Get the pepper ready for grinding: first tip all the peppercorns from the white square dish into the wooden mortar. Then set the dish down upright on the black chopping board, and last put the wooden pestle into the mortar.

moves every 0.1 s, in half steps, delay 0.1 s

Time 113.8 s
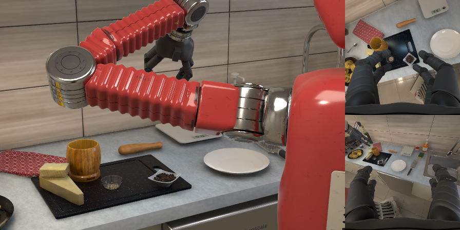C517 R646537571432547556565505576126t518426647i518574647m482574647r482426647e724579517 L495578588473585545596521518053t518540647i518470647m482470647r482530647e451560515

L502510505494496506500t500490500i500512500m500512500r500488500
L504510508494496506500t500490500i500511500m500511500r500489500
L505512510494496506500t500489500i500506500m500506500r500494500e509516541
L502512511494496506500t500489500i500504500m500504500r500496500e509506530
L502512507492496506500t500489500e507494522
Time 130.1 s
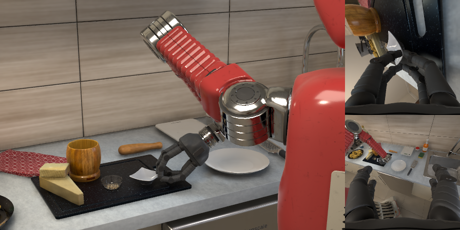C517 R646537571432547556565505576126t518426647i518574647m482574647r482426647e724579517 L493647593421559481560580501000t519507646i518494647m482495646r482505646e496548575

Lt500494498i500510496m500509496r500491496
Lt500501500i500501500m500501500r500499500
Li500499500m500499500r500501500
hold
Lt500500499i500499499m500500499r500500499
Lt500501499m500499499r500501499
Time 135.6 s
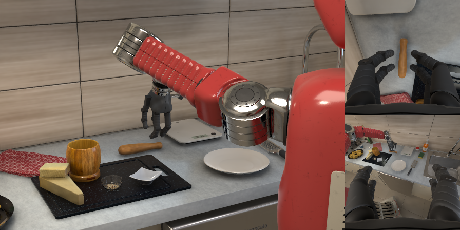C517 R646537571432547556565505576126t518426647i518574647m482574647r482426647e724579517 L485637659483594529543534416035t519526646i518474647m482474647r482526647e480554565

L497504501
L497514503
L497528508
L496538511e520514522
L495540513e524514523
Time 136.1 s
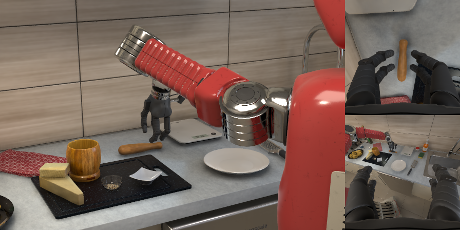C517 R646537571432547556565505576126t518426647i518574647m482574647r482426647e724579517 L484643660483594529543534416035t519526646i518474647m482474647r482526647e482556568

L494538511498500499500e524514521
L495532509e519516517
L494526506e516512514
L496516505e510510508
L497508503e505508504
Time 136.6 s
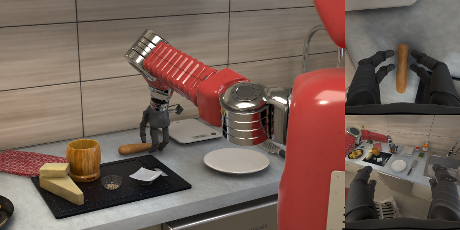C517 R646537571432547556565505576126t518426647i518574647m482574647r482426647e724579517 L483651663483594528543533416035t519525646i518474647m482474647r482526647e487559572

Le502504501
Lt500502501
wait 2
Lt500500501i500502500m500502500r500499500
R498498499 Lt500496501i500505500m500505500r500495500
Li500505500
Lt500496500i500505500m500505500r500495500
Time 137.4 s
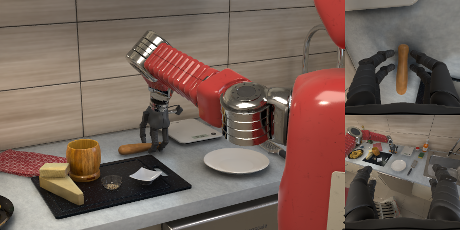C517 R646537571432547556565505576126t518426647i518574647m482574647r482426647e724579517 L483651663484595528544533416029t519522646i518477647m482477647r482523647e487560572

L498500499502500501500t500495500i500505500m500505500r500495500
L499500497i500505500m500505500r500495500
Lt500496500i500505500m500501500r500495500
Lt500498499i500506498m500506498r500495498
Lt500492497i500515494m500515494r500487495
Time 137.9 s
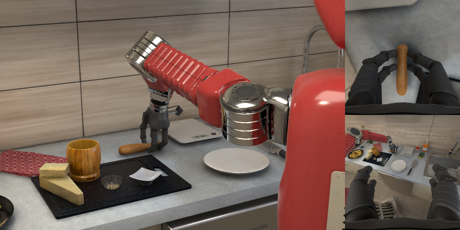C517 R646537571432547556565505576126t518426647i518574647m482574647r482426647e724579517 L483652663484594529543533416020t519517647i518481647m482480647r482519647e487560572

Lt500486494i500523490m500524490r500479491
Lt500485493i500523489m500524489r500478490
Li500522490m500523490
Lm500522491
L498490499
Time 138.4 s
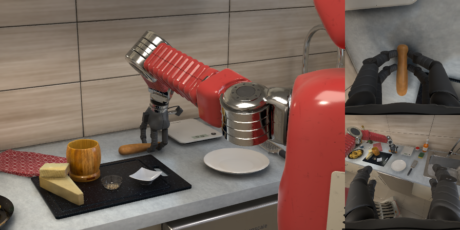C517 R646537571432547556565505576126t518426647i518574647m482574647r482426647e724579517 L483652663484594529543533416017t519516646i518483646m482482646r482518646e487560572

L499482497
L498464495501500496500
L493448489505498491500
L483434481510494482500
L477426475512494477500
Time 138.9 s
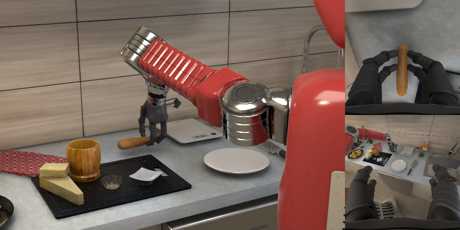C517 R646537571432547556565505576126t518426647i518574647m482574647r482426647e724579517 L481642661490594533547534419017t519516646i518483646m482482646r482518646e480555566

L471424469514494473500
L466424463517492470500
L464428458517492468500
L462430457515492469500
L460432457515492469500
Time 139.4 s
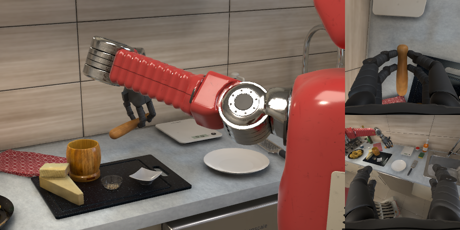C517 R646537571432547556565505576126t518426647i518574647m482574647r482426647e724579517 L473623652512588546562530427017t519516646i518483646m482482646r482518646e461561543

L461432455517492468500
L461432455517492468500
L459434454515490469500e488608454
L456442451515490469500e498594457
L450450443517490470500
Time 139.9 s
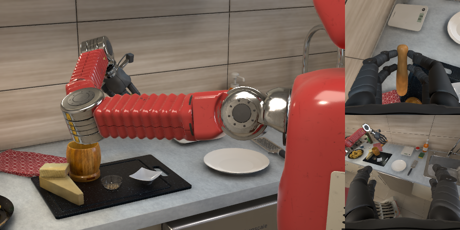C517 R646537571432547556565505576126t518426647i518574647m482574647r482426647e724579517 L463605641531573561575521437017t519516646i518483646m482482646r482518646e454589527

L444464434517492470500
L440474429517492470500
L441480427515492469500
L441480427515492469500
L441482431514492471500
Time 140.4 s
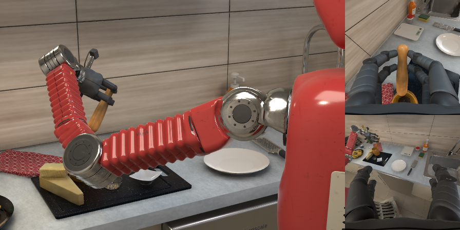C517 R646537571432547556565505576126t518426647i518574647m482574647r482426647e724579517 L450599625543553573583509444017t519516646i518483646m482482646r482518646e456607520

L447484438514494473500
L463486453510496482500
L478490471506496489500
L490494486502498494500
hold
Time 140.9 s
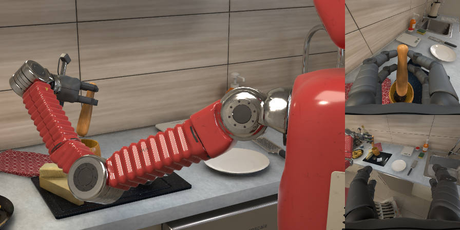C517 R646537571432547556565505576126t518426647i518574647m482574647r482426647e724579517 L441596613548538580586499449017t519516646i518483646m482482646r482518646e460616514

hold
hold
L498506499
L498518499502500501500
L499538497504500499500
L499552496505500498500
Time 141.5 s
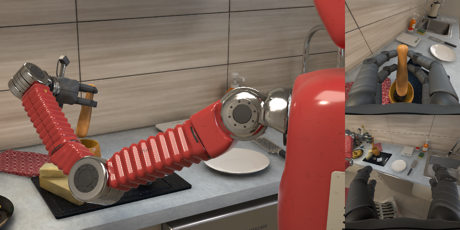C517 R646537571432547556565505576126t518426647i518574647m482574647r482426647e724579517 L440599613548537580586499449017t519516646i518483646m482482646r482518646e461619513

L499562497505502498500
L499564497506502500500
L501554498
L502542501499500502500
L501528503497500503500
